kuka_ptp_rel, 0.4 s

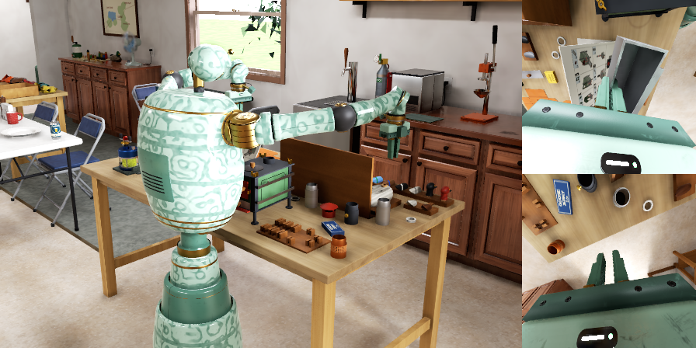R joints 106 47 -97 47 134 -117 141, 571 -478 320, 0 0 -100, 98 -20 0, 14. L joints 112 49 -93 99 -119 121 -93, 476 256 366, 1 0 -100, -98 21 -1, 3. Torso joints 379. Base. Camera -1141 -1494 872, 67 67 -31, 71 -71 0

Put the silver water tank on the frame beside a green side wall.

L: PTP_REL {A1 3.62, A2 -10.99, A3 -2.13, A4 -5.76, A5 5.35, A6 -1.92, A7 -30.56}
L: GRIP(0.0)
